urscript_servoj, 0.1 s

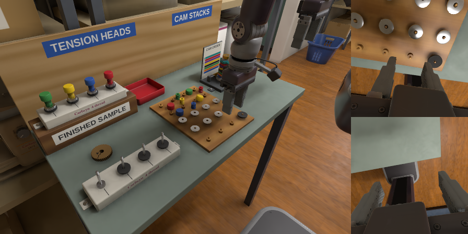R joints -6 9 15 130 0 27 6, 331 -160 211, 0 0 -100, 0 -100 0, 94. L joints -8 25 36 109 -2 10 9, 362 150 79, 0 1 -100, -2 -100 -1, 45. Torso joints 830. Base. Camera 87 637 454, 58 -53 -62, -67 -74 1
servoj([-0.1083, 0.1508, 0.2605, 2.2638, -0.0031, 0.4671, 0.1110]) # right
rq_move(0) # right
servoj([-0.1321, 0.4318, 0.6338, 1.8983, -0.0357, 0.1823, 0.1494]) # left
rq_move(133) # left
set_torso([0.830])
set_base([0.000, 0.000, 0.0000])

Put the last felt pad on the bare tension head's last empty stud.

servoj([-0.1080, 0.1510, 0.2606, 2.2637, -0.0006, 0.4669, 0.1085]) # right
servoj([-0.2645, 0.4667, 0.6392, 1.8769, 0.0261, 0.1626, 0.2207]) # left
